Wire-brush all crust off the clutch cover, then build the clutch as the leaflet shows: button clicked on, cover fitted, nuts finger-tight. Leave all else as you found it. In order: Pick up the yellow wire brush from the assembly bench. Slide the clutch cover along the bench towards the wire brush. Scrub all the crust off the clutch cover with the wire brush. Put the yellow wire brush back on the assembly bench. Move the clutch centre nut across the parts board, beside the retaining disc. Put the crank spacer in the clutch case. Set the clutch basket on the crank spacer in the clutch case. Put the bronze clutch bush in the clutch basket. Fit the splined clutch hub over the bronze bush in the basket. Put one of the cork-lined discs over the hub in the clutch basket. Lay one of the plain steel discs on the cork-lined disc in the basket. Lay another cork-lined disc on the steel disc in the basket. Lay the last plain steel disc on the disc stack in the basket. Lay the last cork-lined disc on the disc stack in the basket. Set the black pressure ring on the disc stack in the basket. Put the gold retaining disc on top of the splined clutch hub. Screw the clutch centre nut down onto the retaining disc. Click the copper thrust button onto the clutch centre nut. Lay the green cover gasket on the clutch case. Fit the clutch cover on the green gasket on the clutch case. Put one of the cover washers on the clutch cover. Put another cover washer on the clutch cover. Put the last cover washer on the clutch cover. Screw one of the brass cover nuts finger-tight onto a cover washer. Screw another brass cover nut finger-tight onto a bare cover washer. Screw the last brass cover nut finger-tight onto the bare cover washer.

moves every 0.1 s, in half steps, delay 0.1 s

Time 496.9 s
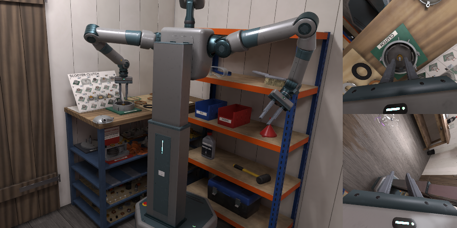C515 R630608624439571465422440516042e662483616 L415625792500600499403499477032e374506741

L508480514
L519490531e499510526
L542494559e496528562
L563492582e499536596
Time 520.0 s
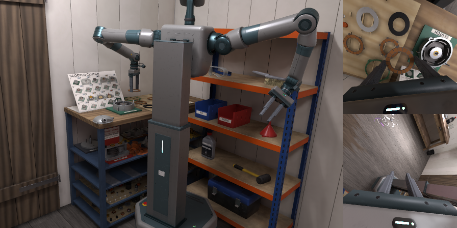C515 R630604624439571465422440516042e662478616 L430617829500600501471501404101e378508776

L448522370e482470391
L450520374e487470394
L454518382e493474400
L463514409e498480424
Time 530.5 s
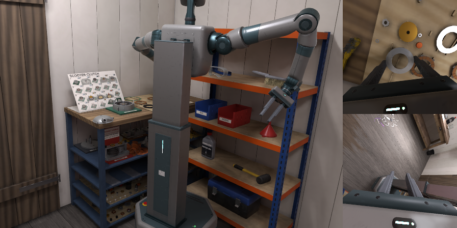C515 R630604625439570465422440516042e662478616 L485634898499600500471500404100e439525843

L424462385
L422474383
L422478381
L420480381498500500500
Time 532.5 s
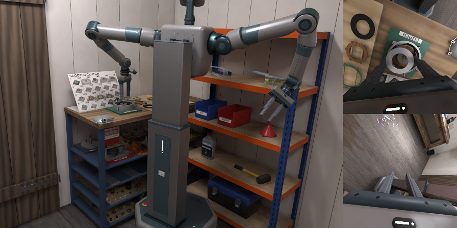C515 R630604624439571465422440516042e662478616 L417624794500600500470500405100e374501749

hold
hold
hold
hold
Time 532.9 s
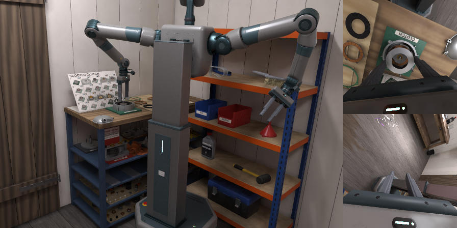C515 R630604624439571465422440516042e662478616 L415625792500600500470500405100e375499746

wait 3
L502500502
hold
hold
L500500500
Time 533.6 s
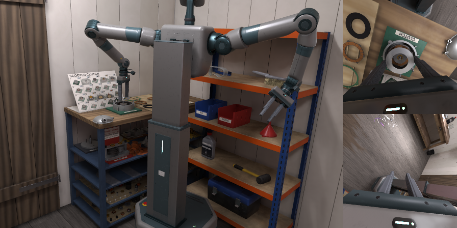C515 R630604624439571465422440516042e662478616 L415625792500600500470500405100e374499746

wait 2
L500506500
L500512500
L500524500e498520506
L500532500e498528508
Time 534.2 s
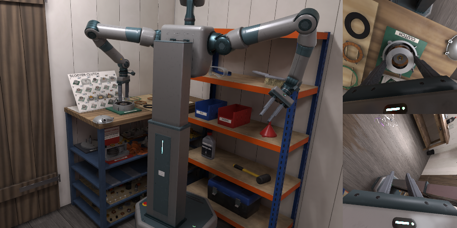C515 R630604624439571465422440516042e662478616 L415626792500600500470499405100e374500747

L500536500
L500534500
L500526500
L500518500
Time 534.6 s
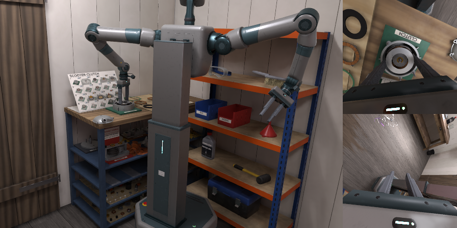C515 R630604624439571465422440516042e662478616 L415633792500600500470500405100e374505749

hold
hold
hold
L498502500500500500514
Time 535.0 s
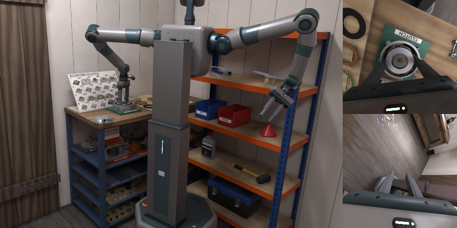C515 R630604624439571465422440516042e662478616 L415634792500600500470500405100e374507750

L498502500500500500505
hold
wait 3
L500496500
L500486500
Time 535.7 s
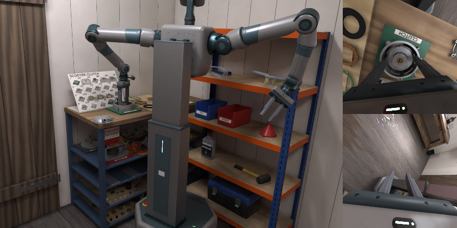C515 R630604624439571465422440516042e662478616 L415634792500600500470500405105e374506750

L500466500
L500446500e501460476
L500440500e503460474
L500450500e503470476
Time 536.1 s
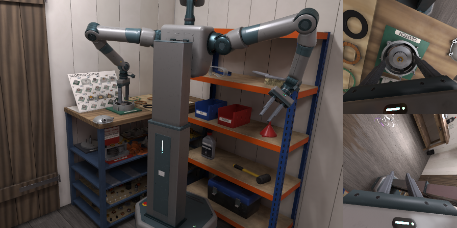C515 R630604624439571465422440516042e662478616 L415629792500600500470500405105e374503748

L504468506500500500510
L511484520
L525494545
L542496573
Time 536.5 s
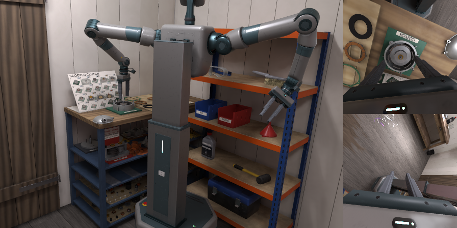C515 R630604624439571465422440516042e662478616 L416622793500600500470500405105e375499746

L555496598e507534602
L564494612e512538614
L568494616e520542619
L570494616e526538619
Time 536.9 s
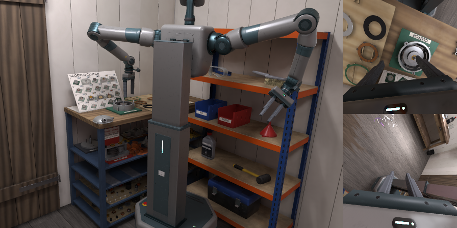C515 R630604624439571465422440516042e662478616 L425621809500600500470500405115e375504762

L570500618
L568506616
L568516616
L568522616
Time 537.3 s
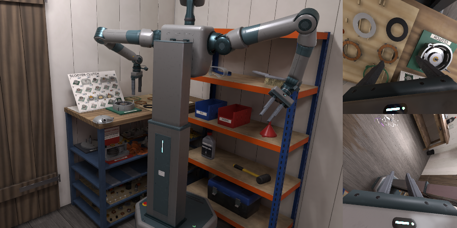C515 R630604624439571465422440516042e662478616 L438621831500600499470499404115e381510785

L568526614
L568526614502498500500
L568526614
L566526614
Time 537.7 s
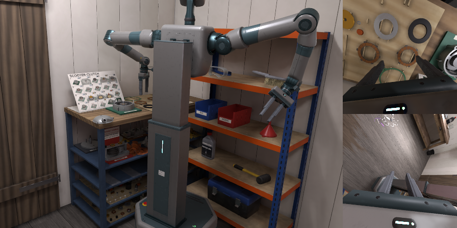C515 R630604625439571465422440516042e662478616 L450626852500600499471499404115e394514808

L564530610e587516593
L561534604e591520585
L551530588e580514569
L536524561
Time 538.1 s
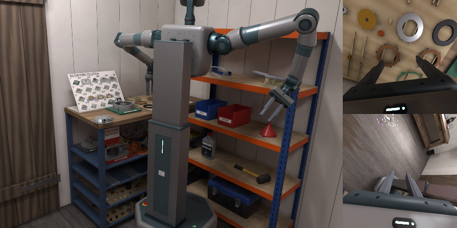C515 R630604625439571465422440516042e662478616 L462632873500600499471499404115e409518825

L521514535
L508506514
hold
hold
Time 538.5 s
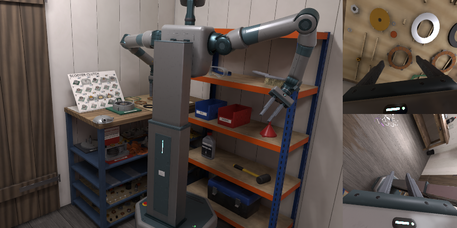C515 R630604625439571465422440516042e662478616 L467636882500600500471499404115e418520832

hold
hold
L498510498
L498522498
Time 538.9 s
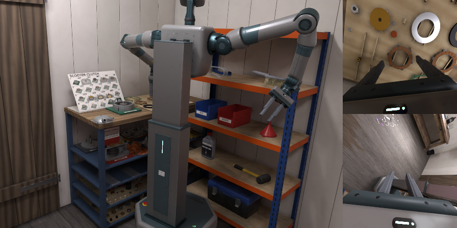C515 R630604624439571465422440516042e662478616 L467636882500600500471500404115e418520832

L498534498
L498540498500500498500
L498534498
L498520498
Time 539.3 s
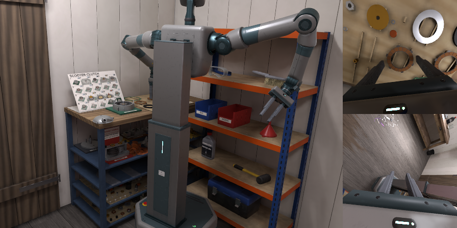C515 R630604624439571465422440516042e662478616 L467641882500600500471500404115e420523833

hold
L500500498
hold
L498500498500500500460
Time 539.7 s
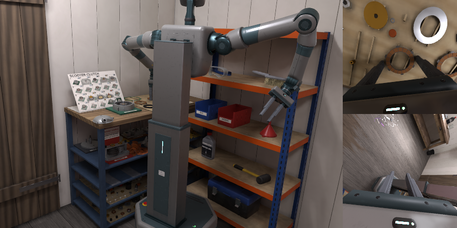C515 R630604625439571465422440516042e662478616 L467644882500600500471500404115e420524833

L498498500500500500460
L498498500500500500460
L500498498500500500490
L500498498500500500490
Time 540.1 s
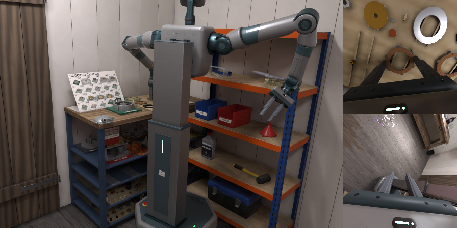C515 R630604625439571465422440516042e662478616 L467644882500600500471500404101e421524833

L500498498500500500490
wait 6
L498498498
hold
hold
L498488498
L498478494
L491460484
L481446469
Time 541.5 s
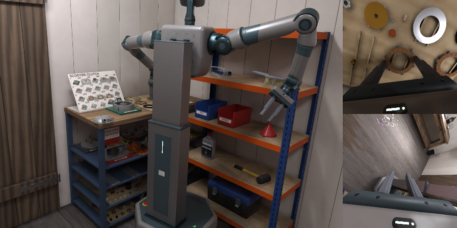C515 R630604625439571465422440516042e662478616 L467643882500600500471500404101e420523833

L466436443
L453438418
L439448398
L436458390
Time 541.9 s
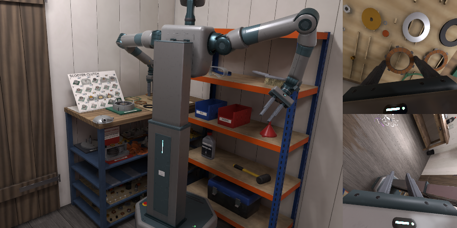C515 R630604625439571464422440516042e662478616 L462632873500600500471500404101e409519824

L432466386
L432468384
L432470382e427478392
L432472382e434478384
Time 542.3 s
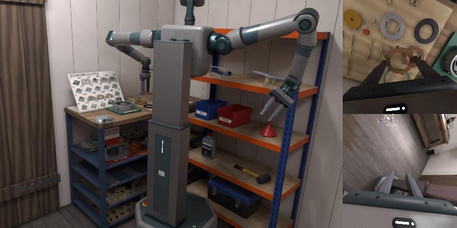C515 R630604624439571465422440516042e662478616 L450626853500600501471501404101e393514806

L432476382e438478382
L432482382e446478378
L432492382e456476380
L430502382e462470379
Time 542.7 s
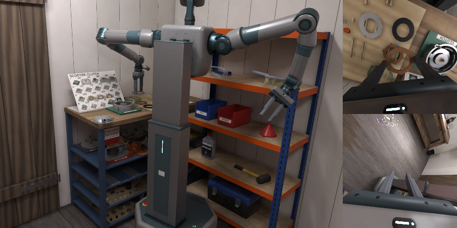C515 R630604625439571465422440516042e662478616 L437621831500600500471500404101e381510785

L430508380e470468379
L430510382e478466381
L434512386e486464389
L439512396e493468402
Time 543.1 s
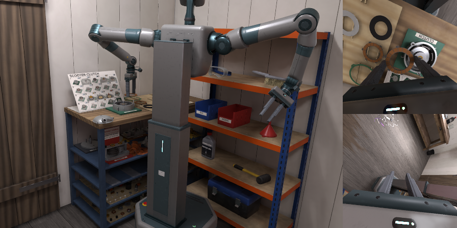C515 R630604624439571465422440516042e662478616 L425622809500600500471500404101e375505762

L453508418e497474420
L468504445
L483502471
hold
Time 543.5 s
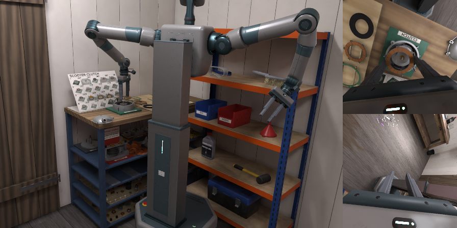C515 R630604624439571465422440516042e662478616 L416624793500600500471500404101e374500746

hold
hold
hold
hold
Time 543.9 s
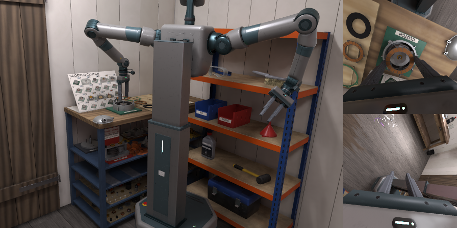C515 R630604624439571465422440516042e662478616 L415624792500600500471500404101e374499745

hold
hold
L500500502
hold
hold
L500500500
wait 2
L500506500
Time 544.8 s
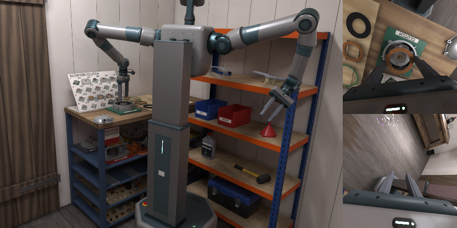C515 R630604624439571465422440516042e662478616 L415624792500600500471500404101e374499745

L500514500500502500500
L502526500
L502532502500502500500
L500536500
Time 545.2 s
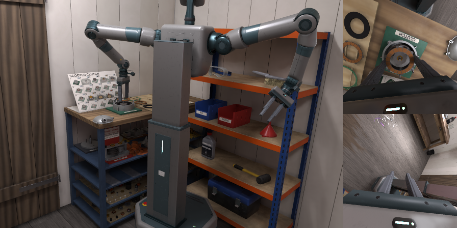C515 R630604624439571465422440516042e662478616 L415628792500600500470500404101e374501747

L500534500
L500528500
L500520500
hold
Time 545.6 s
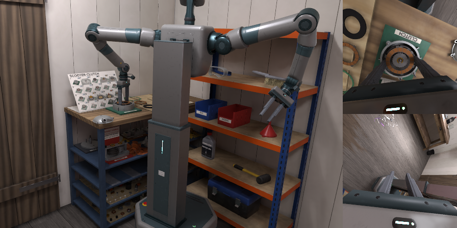C515 R630604624439571465422440516042e662478616 L415634792500600500470500405101e374505750

hold
hold
L500502500500500500514
L500502500500500500504
hold
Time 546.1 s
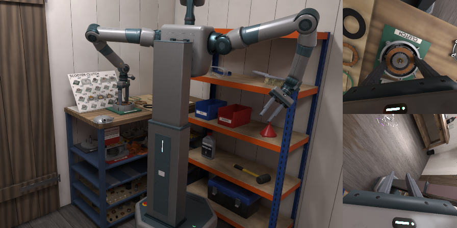C515 R630604624439571465422440516042e662478616 L415634792500600500470500405108e374506751

hold
hold
L500492500
L500482500e500492488
L500460500e501472480
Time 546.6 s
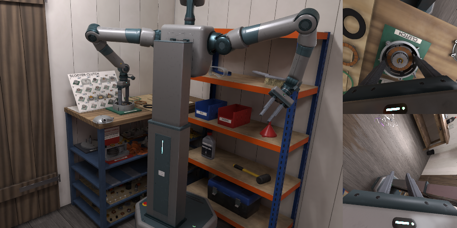C515 R630604624439571465422440516042e662478616 L415634792500600500470500405105e374506751

L500442500e503462474
L498442500e503458474
L500454500500500500510e503468480
L508474508e502486500
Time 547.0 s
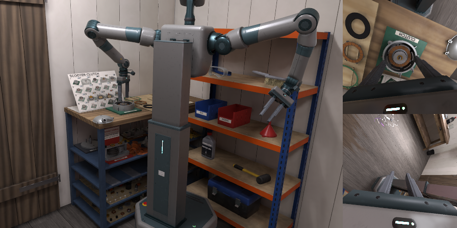C515 R630604624439571465422440516042e662478616 L415624792500600500470500405106e374500746

L519486521e499500518
L541494543e498520548
L562496566e501534580
L581496581e507546604
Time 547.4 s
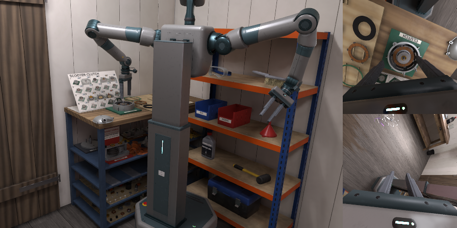C515 R630604624439571465422440516042e662478616 L420622797500600500470500405115e375499749

L595496587e514548621
L603494585e526544633
L607496582e534540637
L608502578500498500500e547538640
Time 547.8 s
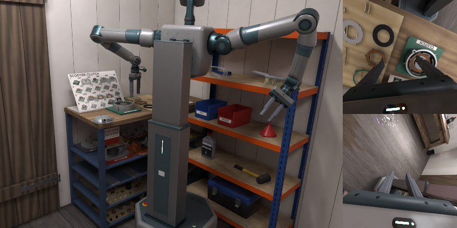C515 R630604624439571465422440516042e662478616 L437621813500600500470500405115e377507770

L606512577
L603522579
L601530581
L599534581
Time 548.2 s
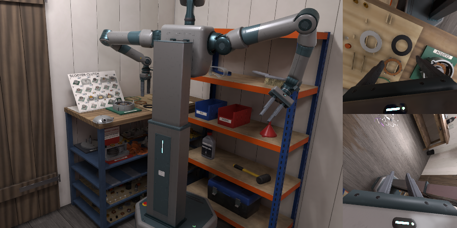C515 R630604624439571465422440516042e662478616 L456624827500600499471499404115e387514797

L597536581
L594538577
L586540571e595518593
L568534556e578512571
